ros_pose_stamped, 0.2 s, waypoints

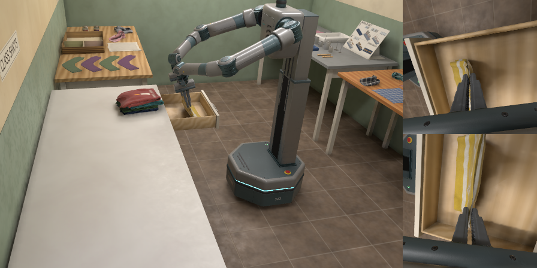R 635 -127 782, -23 4 -97, 97 2 -23, 8. L 633 56 783, -23 -4 -97, 97 1 -23, 5. Base. Camera 1102 2227 1805, -22 -85 -49, -97 23 4
right_pose: {position: {x: 0.6355, y: -0.1275, z: 0.7821}, orientation: {x: -0.697, y: -0.707, z: 0.070, w: 0.097}}
right_gripper: {position: 0.0078}
left_pose: {position: {x: 0.6335, y: 0.0564, z: 0.7827}, orientation: {x: -0.698, y: -0.707, z: 0.096, w: 0.070}}
left_gripper: {position: 0.0047}
base: {forward: 0.0000, left: 0.0000, turn_left: 0.000}

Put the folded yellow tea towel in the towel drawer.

right_pose: {position: {x: 0.6505, y: -0.1271, z: 0.7660}, orientation: {x: -0.698, y: -0.709, z: 0.058, w: 0.079}}
right_gripper: {position: 0.0074}
left_pose: {position: {x: 0.6486, y: 0.0564, z: 0.7656}, orientation: {x: -0.699, y: -0.708, z: 0.083, w: 0.059}}
left_gripper: {position: 0.0000}
base: {forward: 0.0002, left: 0.0002, turn_left: 0.000}
